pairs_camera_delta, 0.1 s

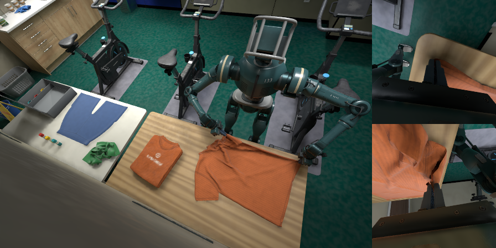R 280 73 1269, 72 50 49, 23 -83 50, 4. L 793 260 1204, 14 52 84, -31 83 -46, 3. Base. Camera 2079, -13 -52 -85

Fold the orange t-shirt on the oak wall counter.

R: position x=+14 y=-13 z=-3 rotation rx=+1.7 ry=-3.9 rz=+2.7 grip=-4 | L: position x=+2 y=-4 z=-2 rotation rx=+0.0 ry=+0.1 rz=-0.1 grip=+2 | base forward=+0 left=+0 turn_left=+0.0
